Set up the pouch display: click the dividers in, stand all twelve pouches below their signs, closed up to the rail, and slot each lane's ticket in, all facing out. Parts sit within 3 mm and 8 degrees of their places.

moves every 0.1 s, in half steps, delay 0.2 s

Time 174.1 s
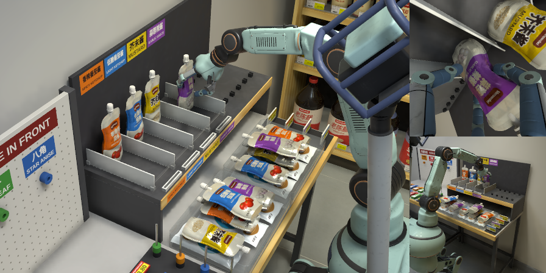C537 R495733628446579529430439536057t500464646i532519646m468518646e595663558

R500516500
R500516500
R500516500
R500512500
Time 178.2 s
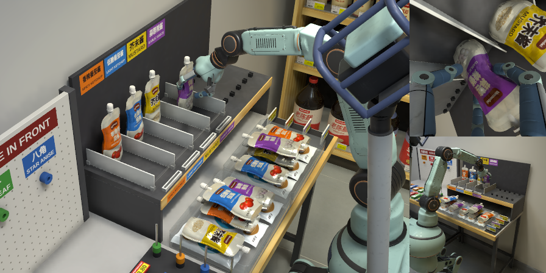C537 R495734628446579529430439536058t500464646i532518647m468518647e595663558

hold
Ri496501499
hold
R503502500
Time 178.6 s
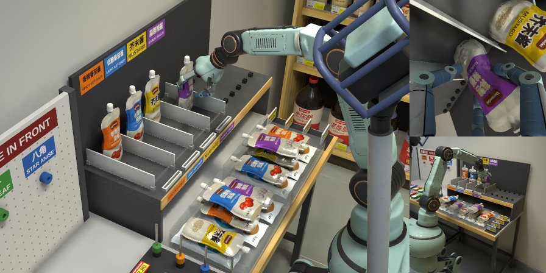C537 R495734628446579529430439536057t500464646i531519646m468519647e594663558

R503506500i496500500
R504510498m505500500
R506514499
R504514501
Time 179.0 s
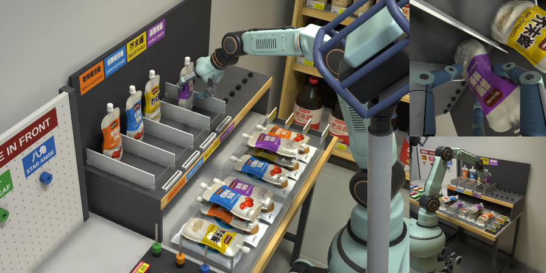C537 R496735628446579529430439536058t500464646i532519646m468519647e595663558

R503512500i495500499m505500499
R501508498
hold
R500500500i495499499
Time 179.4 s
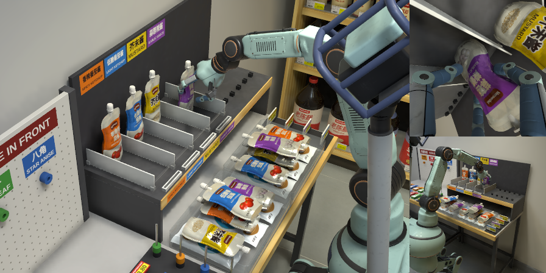C537 R496738628446579529430438536058t500464646i532519647m468519647e594663558

hold
Rm505499498
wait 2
Rm504499499
Ri495498499
